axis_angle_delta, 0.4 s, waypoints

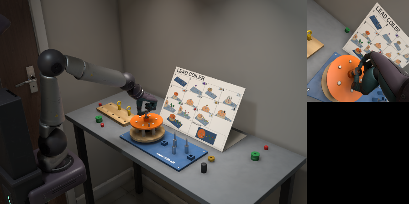R 512 -63 931, 0 0 -100, 100 0 0, 13, tips 17 27 106, 18 66 107, 6 44 64, -10 41 58, -22 41 52. Base. Camera -463 -1225 1733, 59 68 -44, 74 -68 -5

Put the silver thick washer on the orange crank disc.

position: 0.0 0.0 -1.8; rotation: -0.84 0.55 0.01 0.5; gripper: 0.0; thumb: 0.1 0.2 -0.1; index: 0.1 -0.5 -0.2; middle: 0.0 0.0 0.0; ring: -0.1 0.1 -0.1; little: 0.0 0.0 0.1
